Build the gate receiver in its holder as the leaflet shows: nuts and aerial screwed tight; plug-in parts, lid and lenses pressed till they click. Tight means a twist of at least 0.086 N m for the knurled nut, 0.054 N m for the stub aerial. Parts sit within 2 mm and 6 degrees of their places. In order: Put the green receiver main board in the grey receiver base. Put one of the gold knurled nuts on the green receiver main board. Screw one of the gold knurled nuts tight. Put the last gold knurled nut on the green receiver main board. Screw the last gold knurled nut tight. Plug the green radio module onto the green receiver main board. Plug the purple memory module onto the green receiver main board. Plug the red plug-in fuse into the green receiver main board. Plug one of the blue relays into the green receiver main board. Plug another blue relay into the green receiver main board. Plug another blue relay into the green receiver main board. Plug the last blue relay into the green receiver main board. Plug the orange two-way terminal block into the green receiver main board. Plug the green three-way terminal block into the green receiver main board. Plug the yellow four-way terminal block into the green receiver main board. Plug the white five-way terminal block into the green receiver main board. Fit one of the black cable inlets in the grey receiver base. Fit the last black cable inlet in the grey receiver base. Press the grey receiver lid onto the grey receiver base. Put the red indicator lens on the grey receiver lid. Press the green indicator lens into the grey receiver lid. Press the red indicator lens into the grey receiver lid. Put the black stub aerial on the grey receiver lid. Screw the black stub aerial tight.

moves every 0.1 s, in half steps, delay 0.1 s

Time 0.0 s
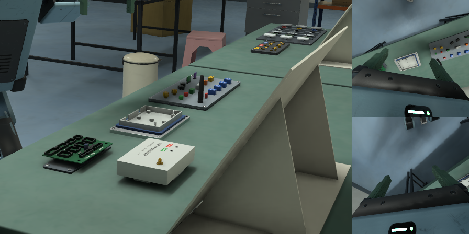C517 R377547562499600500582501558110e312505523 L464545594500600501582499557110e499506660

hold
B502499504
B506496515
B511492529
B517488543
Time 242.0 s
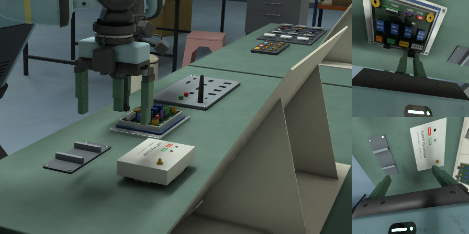C517 R478577492500600500593500463109e402525481 L477593560500600500463500407017e488521634

L500508500
L500508500
L500508500
L500506498
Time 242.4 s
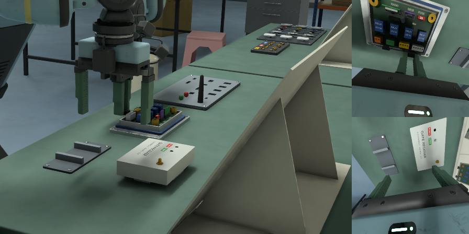C517 R478577492500600500593500463109e402525481 L477595560500600500463500407017e488522634

L500506498
L500508500
L500508500
L500506500
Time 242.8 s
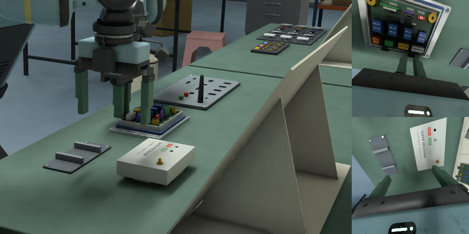C517 R478577492500600500593500463109e402525481 L477596560500600500463500407017e488523633

L500506500
L500506500
L500506500
hold
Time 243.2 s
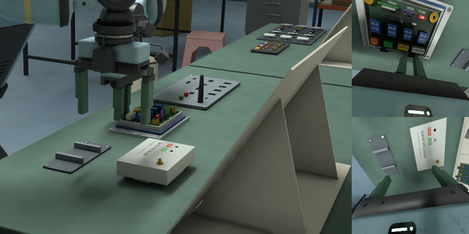C517 R478577492500600500593500463109e402525481 L477597560500600500463500407017e488524633

hold
L498502502
L496500502500500500510
L496500502500500500507
hold
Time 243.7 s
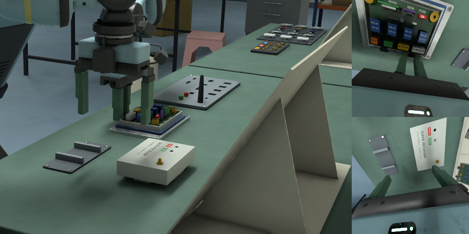C517 R478577492500600500593500463109e402525481 L476598561500600500463500407024e488523633

L500500500
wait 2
R510500501 L500490500
R522500501 L500476500
R539502503 L502462502
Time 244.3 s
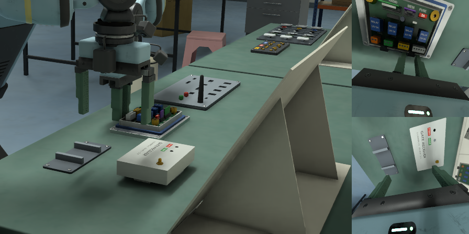C517 R480577492500600500593500463109e404525482 L476596560500600500463500407024e488522634

R553506503 L505456505
R563518504 L510462513500508500500
R565528506 L513472521500520500500
R551534504 L518478528500534500500
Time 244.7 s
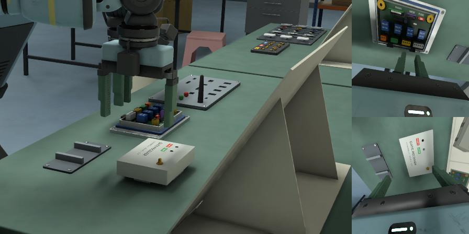C517 R491580493500600500593501463109e417527492 L478588563500600500459500409024e489518638

R532536502 L523482535500546500500
R516532500 L528484543500556500500
R506524499 L532484550500564498500
R500516500 L535486556500568498500
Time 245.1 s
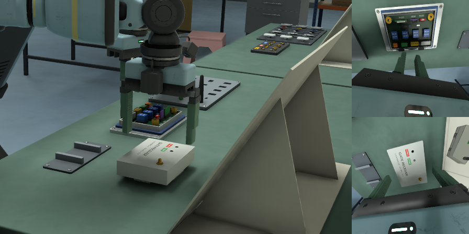C517 R498587494500600500593500463109e421531496 L483583571500600500428500430024e492518648

R500510500 L535488556500570500500e509496559
L535490556500572500500e507498560
R500502500 L535490556502572500500
L535490556502572498500
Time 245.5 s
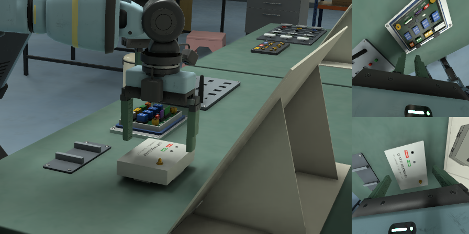C517 R498589493500600500593500463109e421532495 L491581583500600499403500477024e494518661

L535492554500572500500
L535494552500572500500
L532496550500572498500
L532496550502572498500
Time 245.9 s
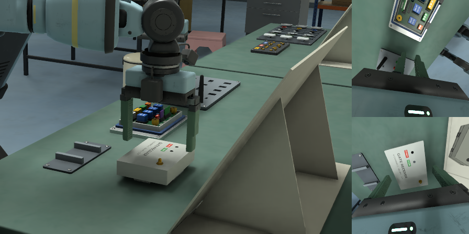C517 R498589494500600500593500463109e421532495 L498579595500600499405500531024e494521673

L532494550502572500500e496504545
L530494549500572500500e494500545
L528496545500572500500
L528498543502572500500
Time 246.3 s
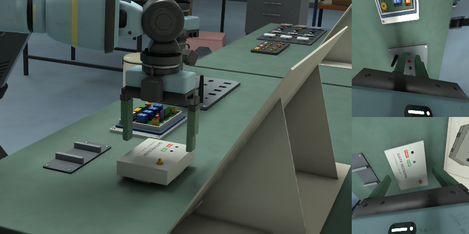C517 R498588494500600500593500463109e421532495 L505578606500600499435500576024e493522683

L527498541502572498500
L525496537500572498500
L521496536500572500500
L520498532500566500500
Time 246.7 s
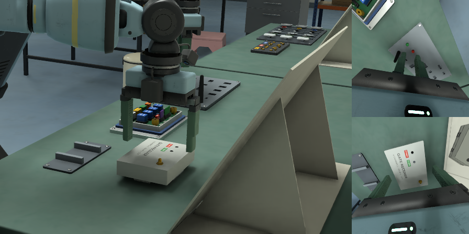C517 R498589494500600500593500463109e421532495 L510577615500600500485500599024e492525690

L517498524502558500500
L512498517502550500500e496498513
L508498513500540500500e495494511
L505500511500526500500
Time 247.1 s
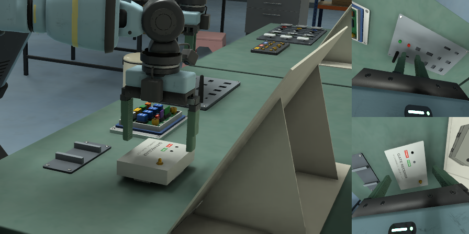C517 R498589494500600500593500463109e421532495 L513577620500600500527500596024e491525693

L505500509500516500500
L504498503500508500500
hold
hold
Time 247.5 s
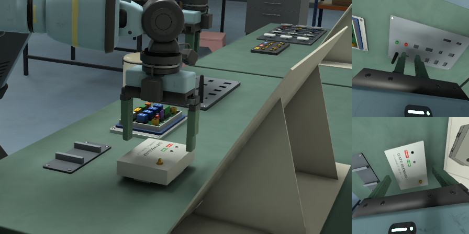C517 R498589494500600500593500463109e421532495 L514577621499600500537500593024e491525694

hold
R498506500
R498512500500498500500
R498516498
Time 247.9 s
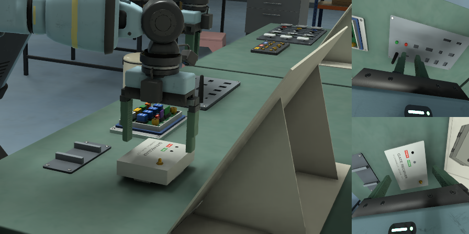C517 R497590494500600500593500463109e420533495 L514577621499600500537500593024e491525694

R498516500
R498516500
R500514500
R500516500
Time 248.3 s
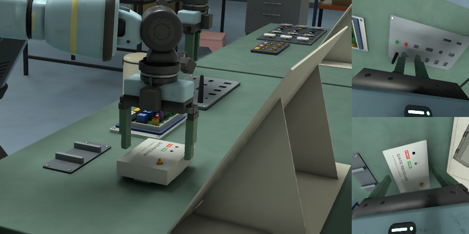C517 R497593494500600500593500463109e420534495 L514577621499600500537500593024e491525694

R500518500
R500518500
R500514500
R500508500
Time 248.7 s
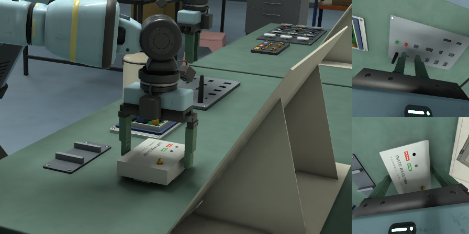C517 R497597494500600500593500463109e420536495 L514577621499600500537500593024e491525694

R500504500
R500502500500500500460
R500500500500500500460
R500500500500500500460
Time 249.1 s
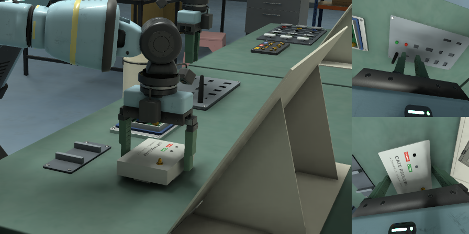C517 R497598494500600500593500463095e420537495 L514577621499600500537500593024e491525694

R500500500500500500460
R500500500500500500490
R500500500500500500490
R500500500500500500490
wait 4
R500490500
R500478500
R500462500
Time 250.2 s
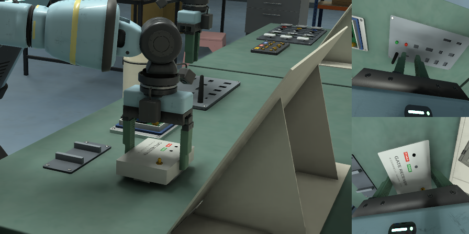C517 R497596494500600500593500463093e420535494 L514577621499600500537500593024e491525694

R500452500
R499452506
R498458516
R498460534
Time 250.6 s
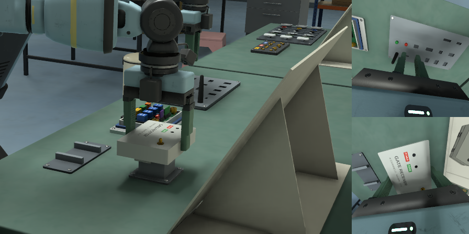C517 R497587495500600500593500463093e420531494 L514577621499600500537500593024e491525694

R497460555
R494466579e501472506
R492470598
R492478610
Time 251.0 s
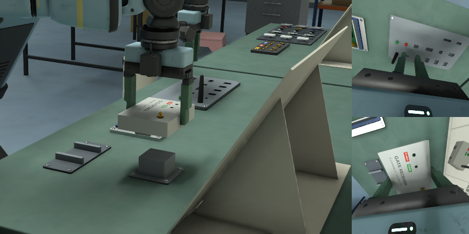C517 R496578508500600500593500463093e420525496 L514577621499600500537500593024e491525694

R492486616
R491494618
R491498620
R492504614
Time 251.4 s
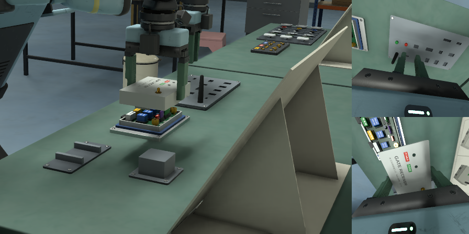C517 R494576534500600499593500463093e425523502 L514577621499600500537500593024e491525694

R493510606
R493516590
R495520571e520504530
R496528547e513506521
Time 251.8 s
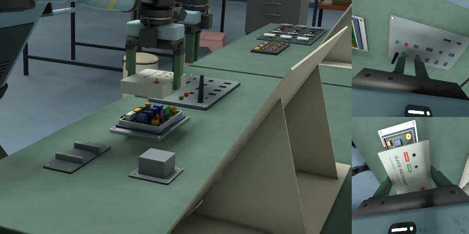C517 R493578555500600499593500463093e431524511 L514577621499600500537500593024e491525694

R497534525
R499530510
R500524502
R500516500
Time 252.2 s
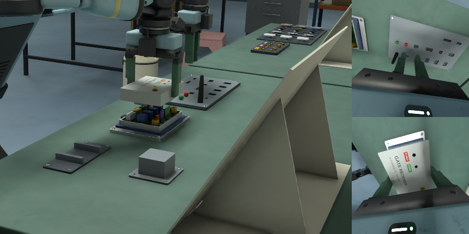C517 R492585561500600500593500463093e432527512 L514577621499600500537500593024e491525694

R500510500
hold
R500502500
R500502500
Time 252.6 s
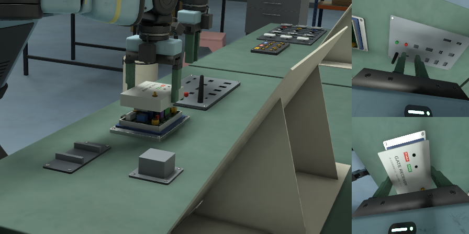C517 R492587561500600500593500463093e432528512 L514577621499600500537500593024e491525694

hold
hold
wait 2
R500506498
R500514498500502500500
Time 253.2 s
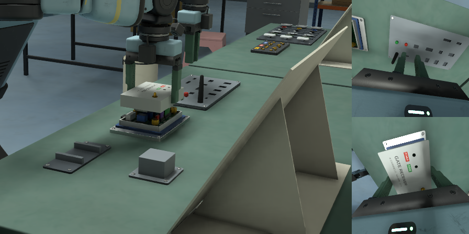C517 R492587561500600500593500463093e433528512 L514577621499600500537500593024e491525694

R498518498
R498516498
R500516500
R500516500
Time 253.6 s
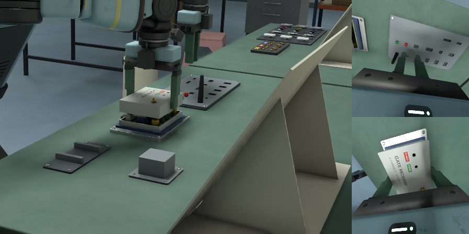C517 R492591560500600500593500462093e433530512 L514577621499600500537500593024e491525694

R500514500
R500510500
R500506500
R500506500
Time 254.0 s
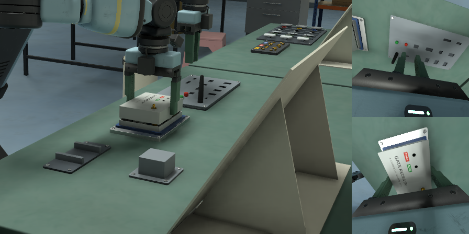C517 R492594560500600500593500463093e433531512 L514577621499600500537500593024e491525694

R500506500
R500506500
R500506500
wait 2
R500512500
R500520500
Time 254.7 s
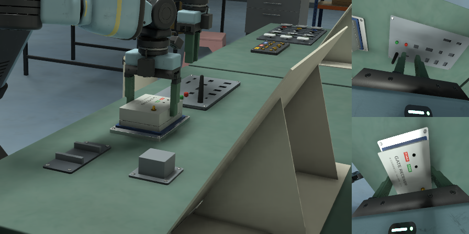C517 R492594560500600500593500463093e433532512 L514577621499600500537500593024e491525694

R500522500
R500522500
hold
R500520500
R500510500
R500500500
R500496500
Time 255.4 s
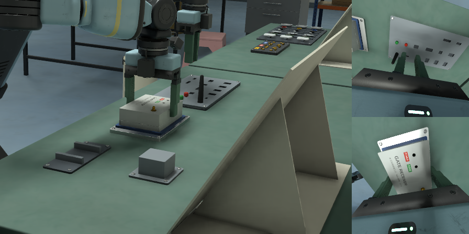C517 R492595560500600500593500463093e433532512 L514577621499600500537500593024e491525694

R500492500
hold
hold
hold
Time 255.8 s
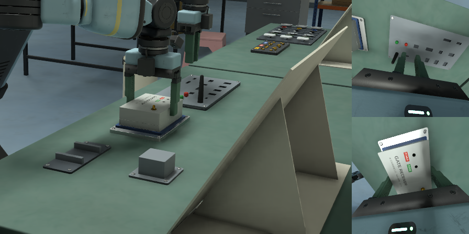C517 R492594560500600500593500463093e433531512 L514577621499600500537500593024e491525694

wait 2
R500502500
R500506500502500498517
hold
R500502500500500500500
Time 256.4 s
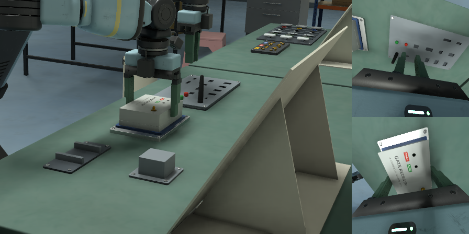C517 R492595560501600500593500463110e432532511 L514577621499600500537500593024e491525694

hold
hold
hold
R500490500 L498510496
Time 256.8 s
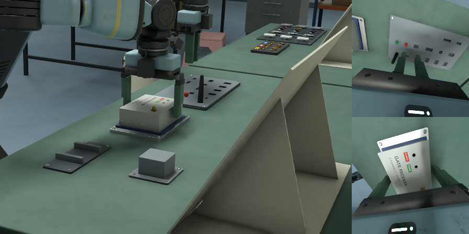C517 R492595560500600500593500463110e433532511 L514577621499600500537500593024e491525694

R500476500 L495522493
R500460500 L492538487
R498450498 L492550485
R497452492 L492554487
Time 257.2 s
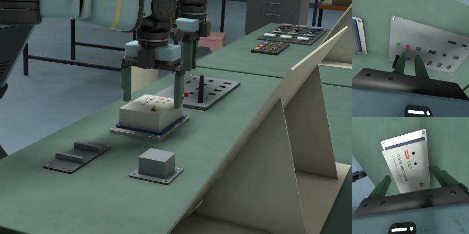C517 R492587560500600500593500463110e432528511 L513584619499600500537500593024e492528692

R496458480 L495548491
R493462461 L495538495
R488462437 L498526498
R481470414e461482448 L500516498
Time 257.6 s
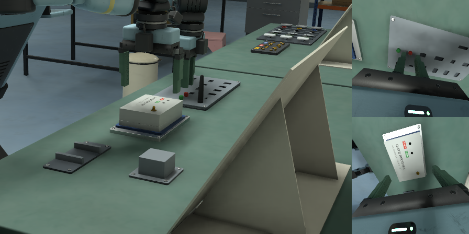C517 R490578552501600500593499463110e428524506 L512593617499600500537500593024e492532691

R477478396e450484440 L500510500
R477488384 L500506500
R475496378
R474504376
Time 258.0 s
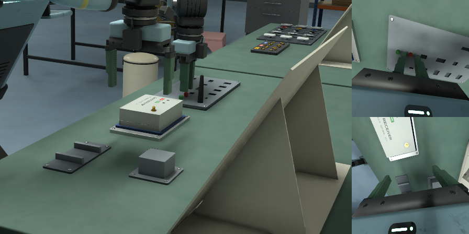C517 R485575527500600500593500463110e416523492 L512595617499600500537500593024e493533691

R477510380
R478512388
R479512400
R482510418
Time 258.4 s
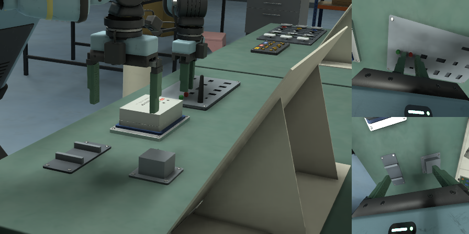C517 R480577502500600501593500463110e405526483 L512595617499600500537500593024e493533691

R486506433498500500500e476500485
R490502453e485492492
R494500468e491494495
R498500486e494502497 L500502500
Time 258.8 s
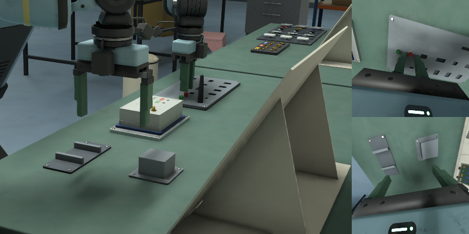C517 R477578491500600500593500463110e401525480 L512595617499600500537500593024e492533691

R500500496
R500500500
hold
L500500500
L500502500500502498500
L500506500
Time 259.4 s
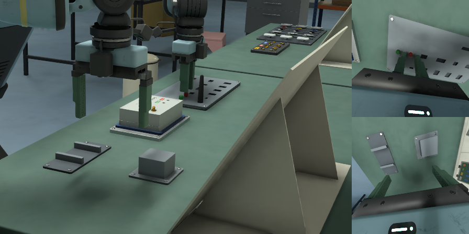C517 R477578491500600500593500463110e401526480 L512595617500600500537500593024e493533691

L500508500
L502508500
L502510500
L500512500
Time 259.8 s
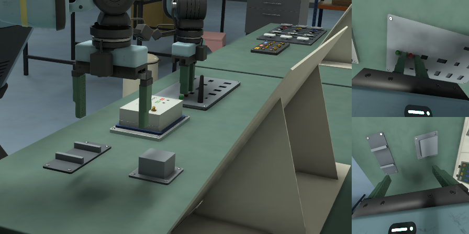C517 R477578491500600500593500463110e401526480 L512597617500600500537500593024e493534690

L500510500
L500506500
L500504500
hold
